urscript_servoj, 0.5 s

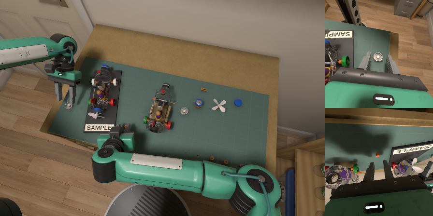R joints 62 -16 -104 98 -163 84 86, 367 301 54, 58 41 -71, -58 81 -1, 26. L joints 88 82 -119 91 -71 100 25, 323 566 53, -67 -24 -70, -34 94 0, 46. Torso joints 702. Base. Camera 306 61 700, 29 24 -93, 58 -82 -3
servoj([1.0801, -0.2797, -1.8172, 1.7183, -2.8395, 1.4679, 1.4928]) # right
rq_move(195) # right
servoj([1.5376, 1.4352, -2.0689, 1.5882, -1.2322, 1.7487, 0.4405]) # left
rq_move(148) # left
set_torso([0.702])
set_base([0.000, 0.000, 0.0000])

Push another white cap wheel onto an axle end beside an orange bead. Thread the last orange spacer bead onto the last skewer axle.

servoj([1.0498, -0.2777, -1.8455, 1.6501, -2.8708, 1.3974, 1.4969]) # right
servoj([1.4821, 1.4213, -2.0862, 1.5843, -1.2373, 1.6774, 0.4301]) # left
set_base([0.000, 0.000, -0.0001])
